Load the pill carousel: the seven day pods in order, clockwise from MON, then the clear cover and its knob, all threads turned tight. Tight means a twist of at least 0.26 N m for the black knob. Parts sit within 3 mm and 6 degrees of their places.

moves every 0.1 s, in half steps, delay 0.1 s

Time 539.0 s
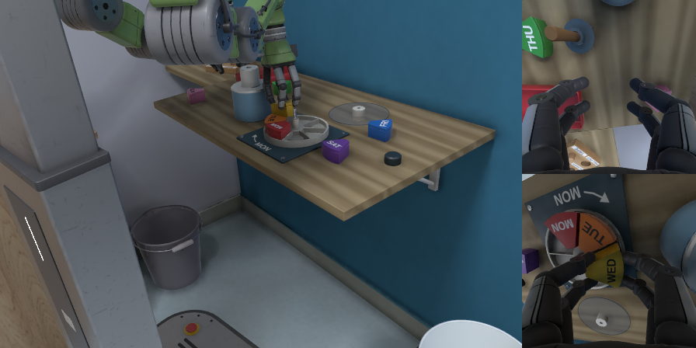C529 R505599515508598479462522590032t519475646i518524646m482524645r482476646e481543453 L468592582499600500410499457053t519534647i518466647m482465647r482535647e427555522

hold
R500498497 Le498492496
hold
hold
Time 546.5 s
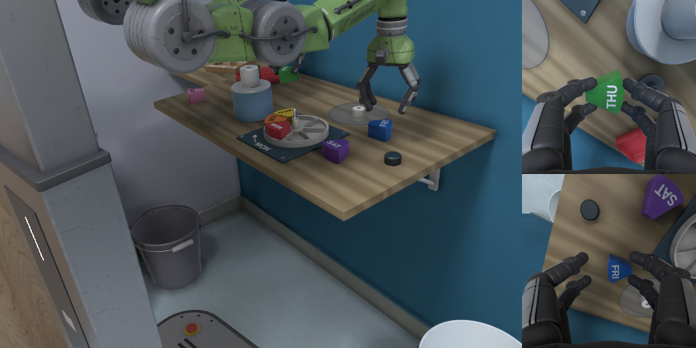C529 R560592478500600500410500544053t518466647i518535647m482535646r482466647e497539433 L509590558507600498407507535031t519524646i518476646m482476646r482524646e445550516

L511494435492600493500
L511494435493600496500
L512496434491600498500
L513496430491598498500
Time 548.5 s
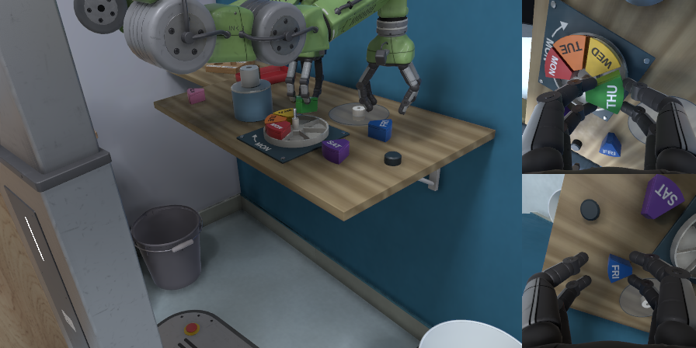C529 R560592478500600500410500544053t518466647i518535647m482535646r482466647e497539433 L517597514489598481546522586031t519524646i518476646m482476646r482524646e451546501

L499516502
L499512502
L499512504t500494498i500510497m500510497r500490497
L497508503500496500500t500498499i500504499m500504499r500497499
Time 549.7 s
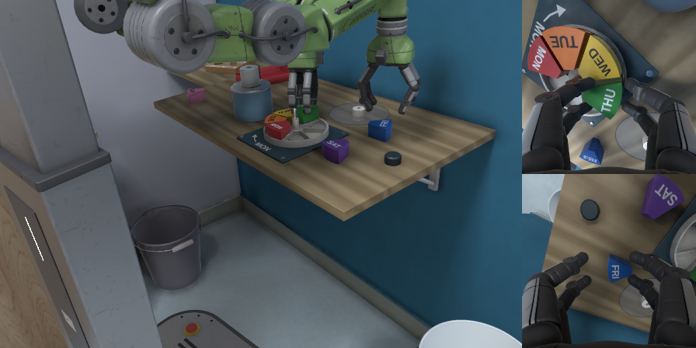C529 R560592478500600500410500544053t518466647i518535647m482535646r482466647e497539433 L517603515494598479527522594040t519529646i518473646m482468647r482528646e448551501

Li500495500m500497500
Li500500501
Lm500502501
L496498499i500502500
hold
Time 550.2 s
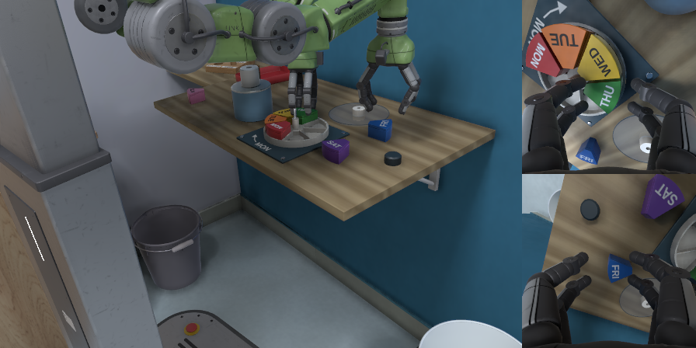C529 R560592478500600500410500544053t518466647i518535647m482535646r482466647e497539433 L517604515494598479524522595058t519536646i518462647m482463646r482536646e448552501

R499500502 L496498502i500501500
R498504509 L496494510
R499512520 L493488523500504500500
R500524537500498500500 L489478546504514498500
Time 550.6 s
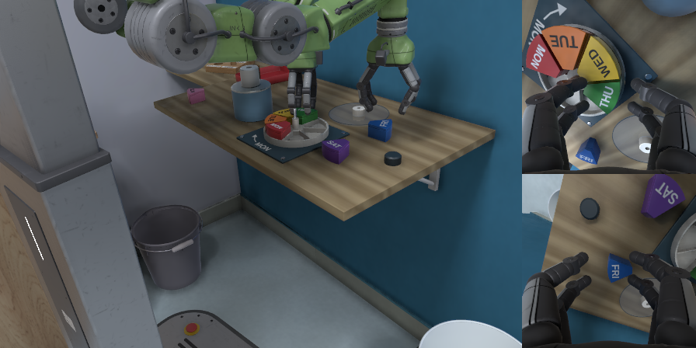C529 R560592479500600500410500544053t518466647i518535647m482535646r482466647e498539434 L516603516494598479524522595056t519536646i518463647m482464647r482536646e448551502

R501532548 L485468569508528497500t500499501i500502500m500502500r500499501
R500526543501498498500 L482462585512548495500t500497500i500506499m500506499r500495500
R499516528 L478456595515564492500t500499500i500502500m500501500r500499500
R498506511 L476454598515570489500
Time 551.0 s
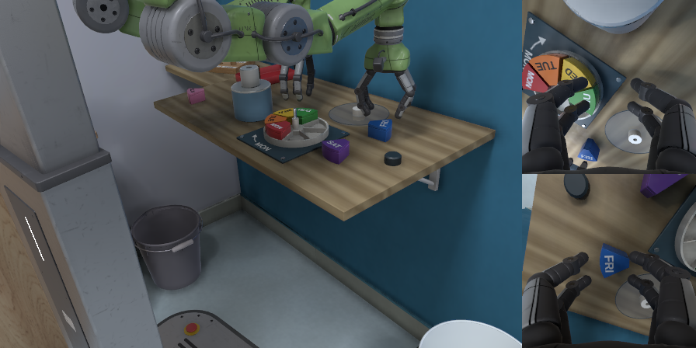C529 R561598488499600500410500543053t518466647i518535647m482535646r482466647e501541439 L514597530493599486545516588054t519535647i518465646m482465647r482535647e449547506

R496500502 L476456595513568488500m500498500
L479458588512554489500i500499500
L483464575509538492500
L487476555504520495500
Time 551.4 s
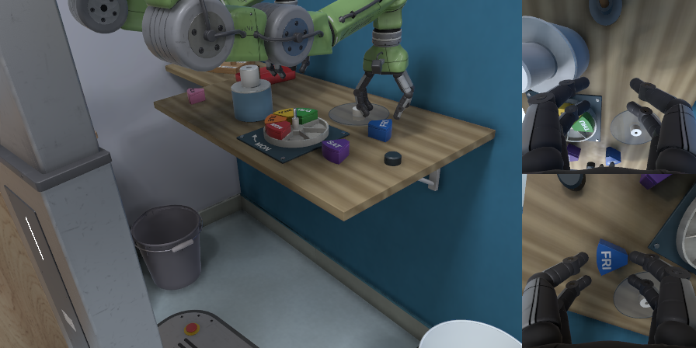C529 R560599489500600500410500543053t518466647i518535647m482535646r482466647e501541440 L509588552498600498582503558053t519535646i518466647m482465647r482534646e447541513

L492484533501508498500
L495492515
hold
hold
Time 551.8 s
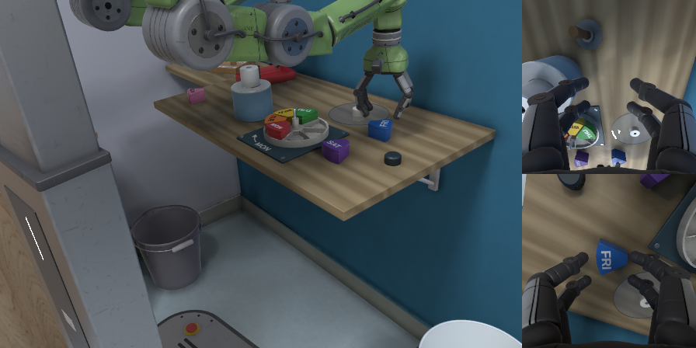C529 R561599490500600500410500543053t518466647i518535647m482535646r482466647e501541440 L508584561500600499587501549053t519535646i518466646m482465646r482535646e447538517

hold
hold
R498508499
R498518499t500503500i500497500m500497500r500503500
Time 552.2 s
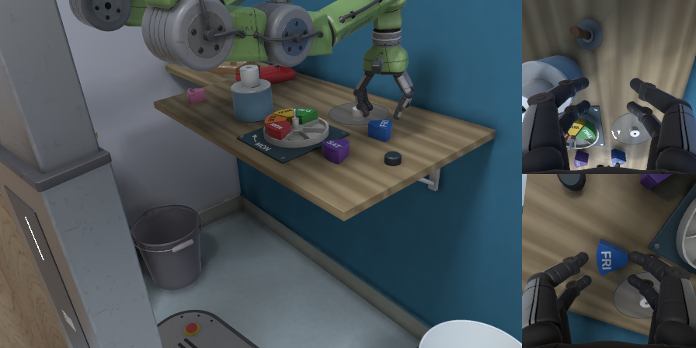C529 R560599489500600500410500543053t518466647i518535647m482535646r482466647e501541440 L508584560500600500587500550053t519535646i518466646m482465646r482535646e447538516

R498526499t500509500i500492500m500492500r500509500
R498532499500498500500t500502500i500498500m500498500r500502500
R500528497t500505499i500492499m500493499r500508499
R498516499t500502500i500498500m500498500r500503500
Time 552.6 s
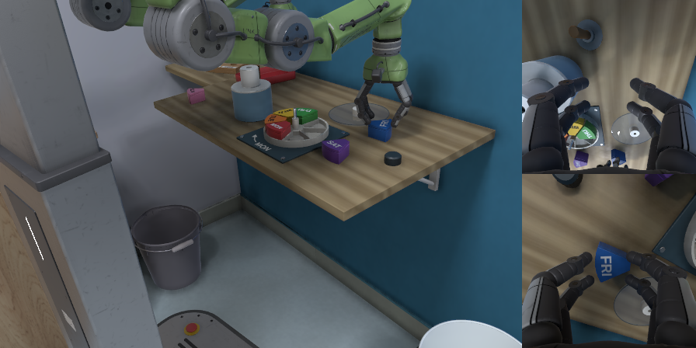C529 R561605489500600500409500542043t518471647i518530647m482530647r482471647e501544440 L508584560500600500587500550053t519535646i518466646m482465646r482535646e447538516

Rt500505500i500495500m500495500r500505500
Rt500504500i500496500m500496500r500503500
Rt500501500i500499500m500499500r500501500
R498500499t500503499i500495499m500495499r500506498
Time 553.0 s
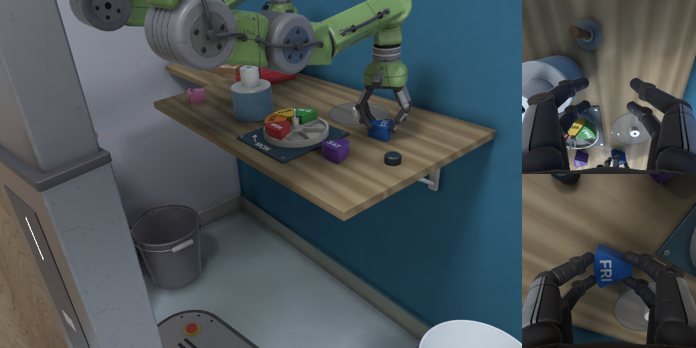C529 R561607489500600500409500542036t518474647i518527647m482527646r482474647e501545440 L508584560500600500587500550053t519535646i518466646m482465646r482535646e447538516

Rt500507498i500490497m500490497r500512497
Rt500509497i500487496m500487496r500514496
R498496499m500488497
R498488499t500509498i500487497m500487497r500513496
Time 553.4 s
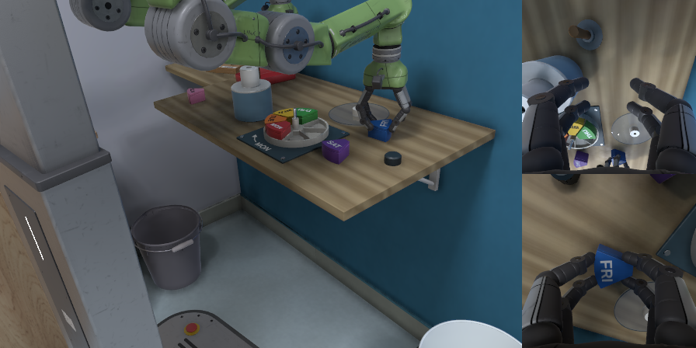C529 R561608489500600500409500542032t518476646i518525646m482525646r482477646e501545440 L508584560500600500587501550053t519535646i518466646m482465646r482535646e447538516

R496476499
R486460504500496500500
R472446510500490503500m500488497
R448446521502476510500
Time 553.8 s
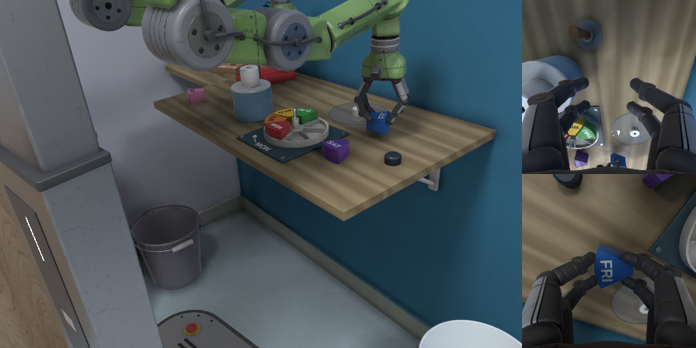C529 R559601490500600500408500540032t519477646i518524646m482525646r482477646e500543440 L508584560499600500587501550053t519535646i518466646m482465646r482535646e447538516

R424456530504458517500
R410464536506446521500
R408472539503442524500
R413480536500450521500
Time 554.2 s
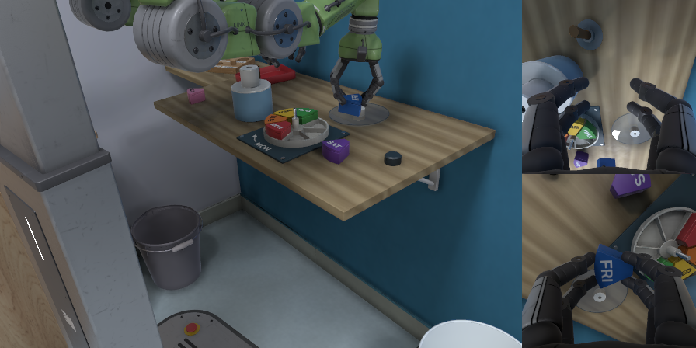C529 R542592497487599501401487508032t519477646i518524646m482525646r482477646e497538440 L508584560500600500587501550053t519535646i518466646m482465646r482535646e447538516

R422484533500464516500e489474519 Le502502501
R441496523499478510500
R460510513
R479518506
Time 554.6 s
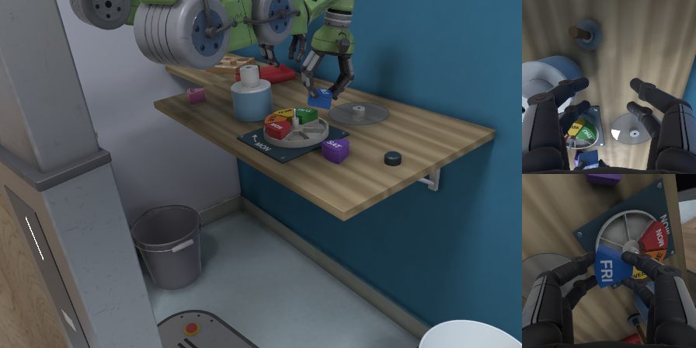C529 R527590503478598496404478485032t519477646i518524646m482525646r482477646e494533444 L508584560500600500587500550053t519535646i518466646m482465646r482535646e447539517

R492518501502500501500
R498512499
R500504497
hold
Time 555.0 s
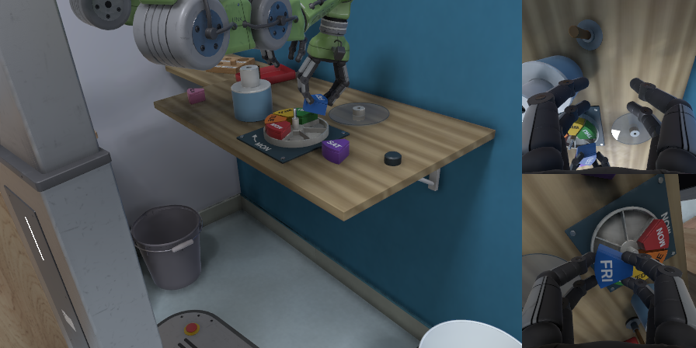C529 R526594504477597496404477485032t519477646i518524646m482525646r482477646e493536444 L508584560500600500587500550053t519535646i518466646m482465646r482535646e447539516

hold
R497508497
R494518498500498500500
R494526498
R498528499
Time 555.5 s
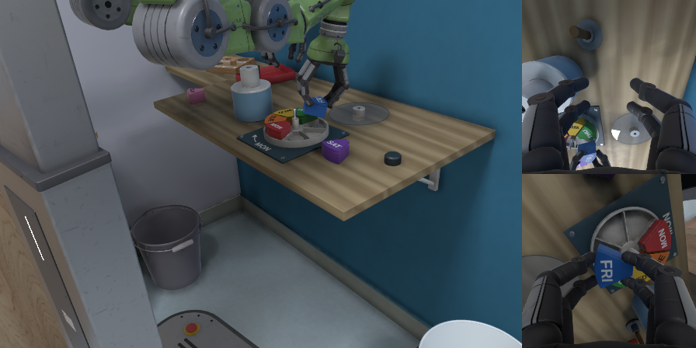C529 R525596503477597496404477484032t519477646i518524646m482525646r482477646e493537444 L508584560500600500587500550053t519535646i518466646m482465646r482535646e447539516

R500524497
R501518498
R501514498
R503510500t500506498i500491498m500491498r500509498
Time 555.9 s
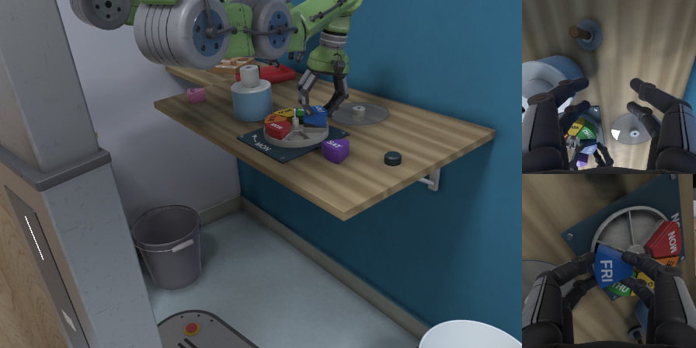C529 R525602503477597496404477484032t519477646i518524646m482525646r482477646e493539444 L508584560500600500587500550053t519535646i518466646m482465646r482535646e447539516

R501506498500504500500t500502499i500497499m500497499r500503499
R500502497500508500500t500499500i500501500m500501500r500499500
R498500496500514500500t500499500i500501500m500501500r500499500
R500500494500520500500
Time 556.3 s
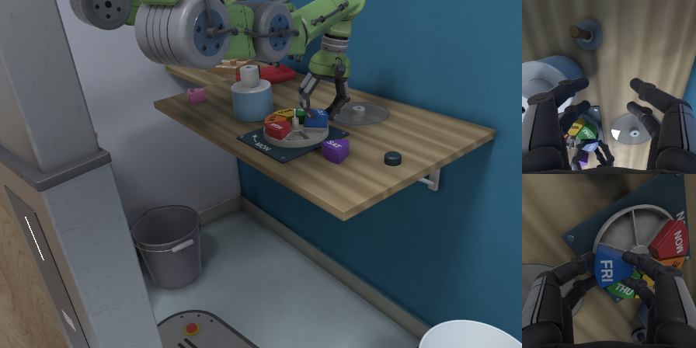C529 R526603503477597497404477487034t519476646i518526646m482526646r482476646e493540444 L508584560500600500587500550053t519535646i518466646m482465646r482535646e447539516

R498500493500522500500t500499500i500501500m500501500r500499500
R498500493500520500500t500497500i500503500m500501500r500497500
R500500494500516500500t500490500i500510500m500508500r500491500
R498500496500514500500t500488500i500514500m500511500r500489500
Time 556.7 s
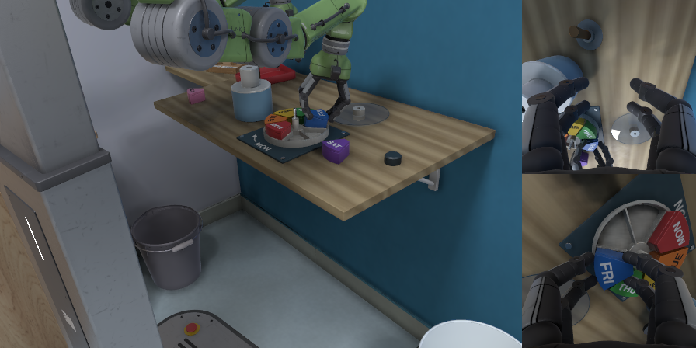C529 R526603503477597500403477502036t519474646i518526646m482528646r482475646e492542442 L508584560500600500587500550053t519535646i518466646m482465646r482535646e447539516

R497500497t500492500i500514500m500512500
Rt500497500i500505500m500505500
Ri500499500m500499500
hold
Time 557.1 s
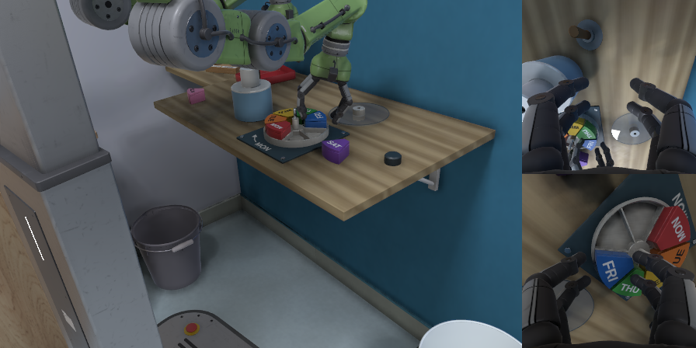C529 R526604502477597502403477508060t519463646i518540646m482539646r482465646e492543441 L508584560500600500587500550053t519535646i518466646m482465646r482535646e447539517

hold
hold
R498488499 L501500487
R501476496t500503500i500497500m500497500r500503500 L504502471
R516472485t500508500i500492500m500492500r500505500 L509504450
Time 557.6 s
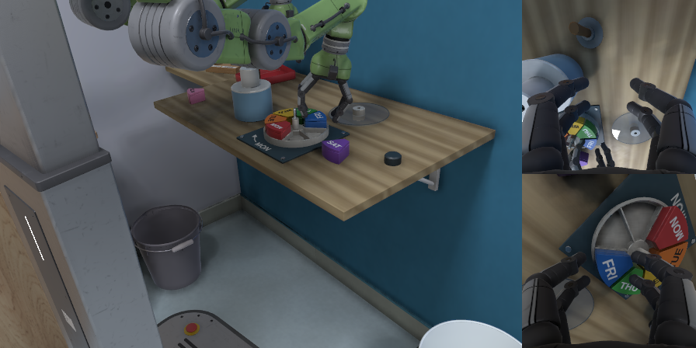C529 R526602502477597502403477508057t519463647i518537646m482537647r482464646e492543441 L508585559500600500587501550053t519535646i518466646m482465646r482535646e447539516

R537472469500500497500t500510500i500490500m500490500 L515506428
R557478449500496497500t500505500i500495500m500495500r500505500 L522506405
R572484435498494496500t500504500i500495500m500495500r500505500 L523510391
R577488424498492493500 L524510386
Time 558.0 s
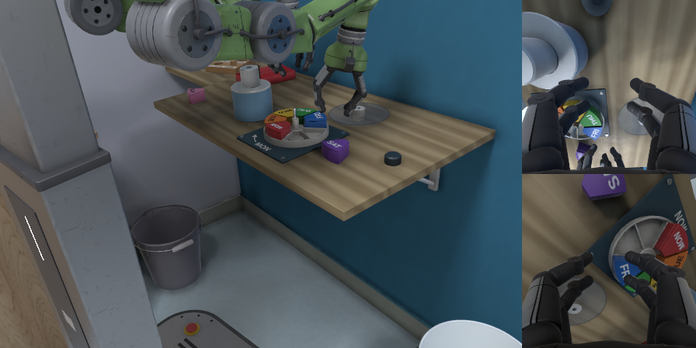C529 R536597494478598501403478506041t519472647i518529647m482529647r482469646e494540439 L512586541500600500587500550053t519535646i518466646m482465646r482535646e446542508

R575492417501490490500m500497500r500502500 L524512383
R570492410499488489500t500506499i500492498m500491498r500507499 L523512385
R566490406499486486500t499500500i500499500m500499500r500502500e506488471 L523510388
R557492404499484486500t500499500i500501500m500502500e499498467 L523510388
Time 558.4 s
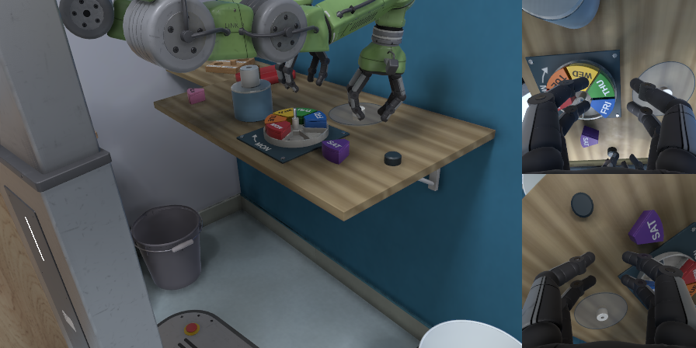C529 R553595475485599500401485498031t519476646i518524646m482523646r482474646e498537433 L518589516499600500587500550053t519535646i518466646m482465646r482535646e446546497

R551492399499484486500m500504501e496512468 L523510385e508506478
R544492395501486487500e493516465 L523510385e507498477
R538490392501486487500 L526508388500502497500
R529492390499488489500e491514468 L523512391e510498477
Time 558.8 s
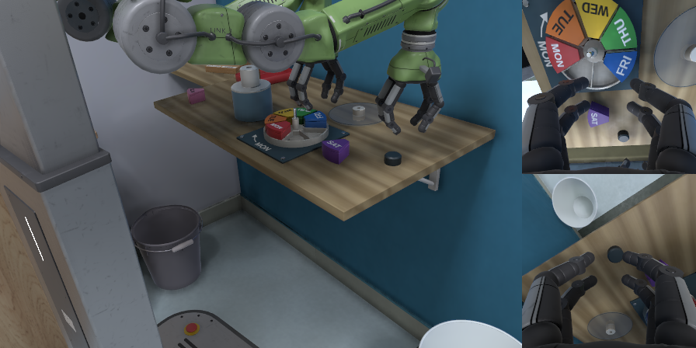C529 R565594452495600500401495487036t519474646i518526646m482526647r482474646e496539425 L524592491500600500587500550053t519535646i518466646m482465646r482535646e449547487

R522492392499492492500 L519514395
R516492405500494494500 L518516412
R510492421 L512520437
R505494446498498499500 L506524468
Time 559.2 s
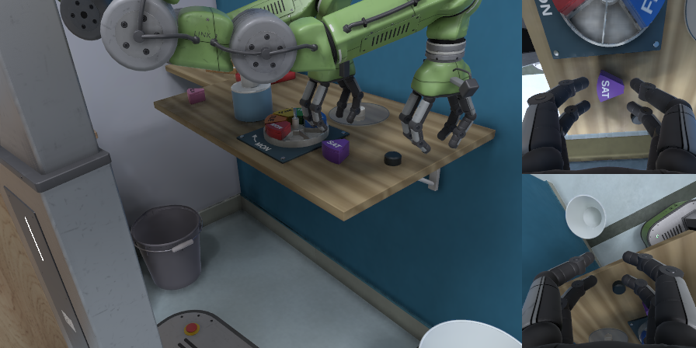C529 R570592430500600501402500481036t519474646i518526646m482526647r482474646e494540418 L529595470500600501587500549053t519535646i518466646m482465646r482535646e453546478

R499496467 L499524492
R496498486 L496514502
L496504502
hold
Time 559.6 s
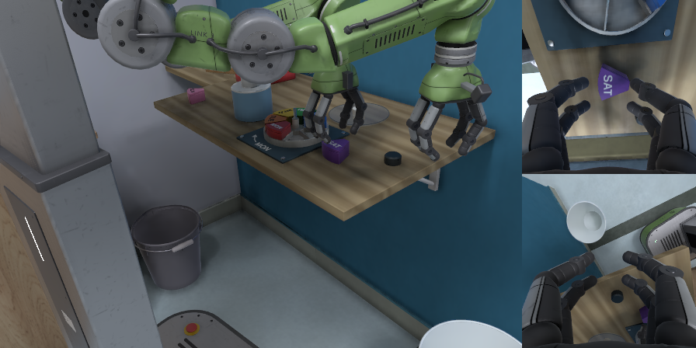C529 R570592424500600500402500480036t519474646i518526646m482526647r482474646e494540416 L530599467500600500587500549053t519535646i518466646m482465646r482535646e453547476

R498498499
hold
hold
L497498503
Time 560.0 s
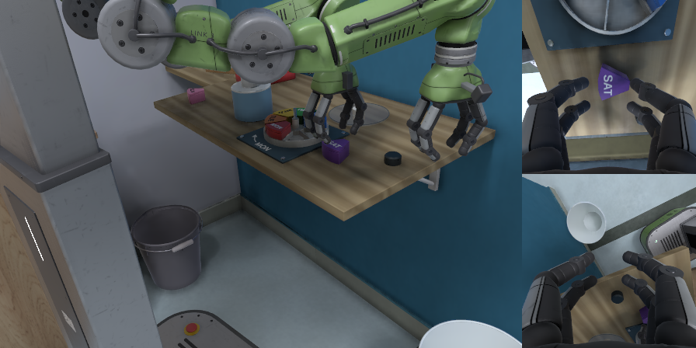C529 R570592423500600500402500480036t519474646i518526646m482526647r482474646e494540416 L530600467500600500587500549053t519535646i518466646m482465646r482535646e453548476

hold
hold
hold
L497508500
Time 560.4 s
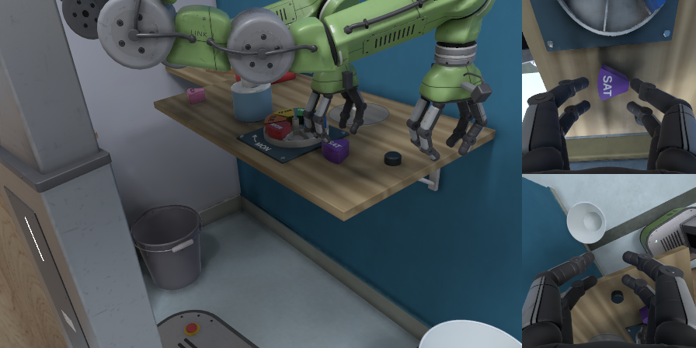C529 R570592424500600500402500480036t519474646i518526646m482526647r482474646e494540416 L530600467500600500587500549053t519535646i518466646m482465646r482535646e453548477

L497518500500498500500t500498500i500503500m500503500r500497500
Re504516501 L496528502t500492500i500508500m500508500r500492500e500502500
L496532502t500498500i500501500m500501500r500499500
L497528500500500500500t500495499i500507499m500507499r500493499
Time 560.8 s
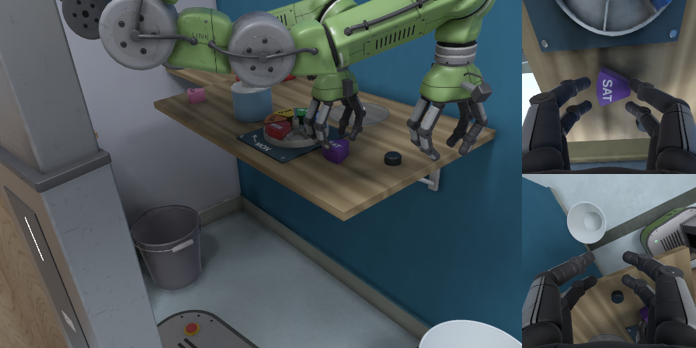C529 R570592423500600500402500480036t519474646i518526646m482526647r482474646e494541416 L529605467500600500587500550045t519531646i518470647m482469647r482531647e453548477

L497516500t500498500i500502500m500502500r500498500
L497506500t500496500i500505500m500505500r500495500
Lt500496501i500504501m500504501r500496501
Lt500496500i500504500m500504500r500496500
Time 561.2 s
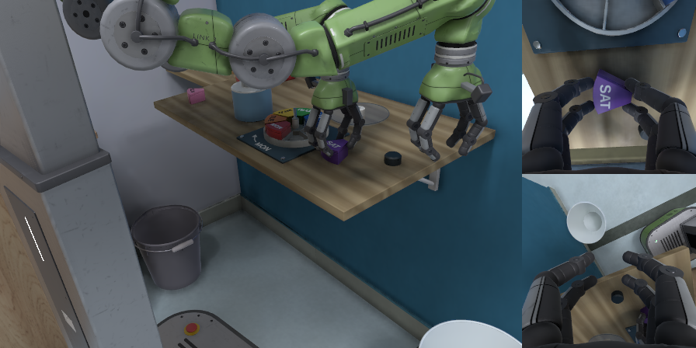C529 R570592423500600500402500480036t519474646i518526646m482526647r482474646e494542416 L529608467500600500587500550038t519527646i518473646m482473646r482527646e453549477

Lt500499499i500503499
Lt500496499i500508498m500507498r500493498
Lt500493498i500512496m500512496r500488496
L497496500t500492498i500512496m500512496r500488496
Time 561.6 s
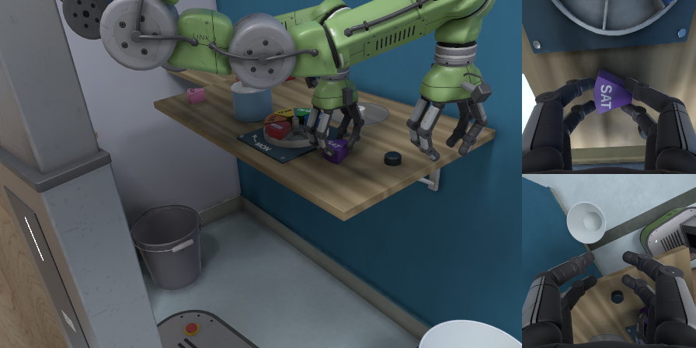C529 R570592424500600500402500480036t519474646i518526646m482526647r482474646e494542416 L529608467500600500587500550034t519526646i518475646m482475646r482525646e453549477

L497488500t499491497i500513496m500513496r500487496
L497476500500498500500t499491498m500512497
L496458502501490498500
L495442506501476498500
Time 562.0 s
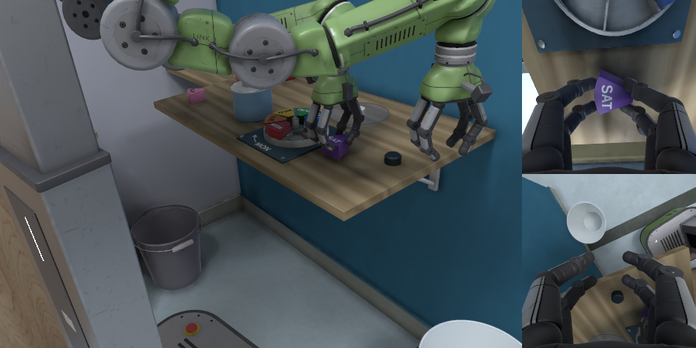C529 R570592424500600500402500480036t519474646i518526646m482526647r482474646e494542416 L529604468500600500586500551032t519524646i518477646m482477646r482524646e453549477

L491444516504448495500
L489456525507422492500
L488468529508408494500
L489476531511404496500
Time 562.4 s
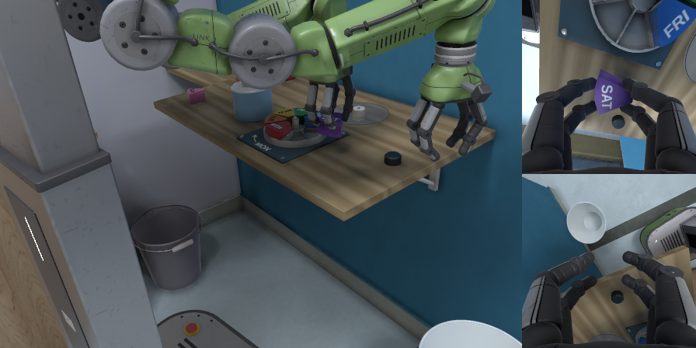C529 R570592423500600500402500480036t519474646i518526646m482526647r482474646e494542416 L528593472504600505555494584032t519524646i518477646m482477646r482524646e451548477

L488484532513402498500
L488488532511402499500
L488490535511404502500
L489490538513406503500
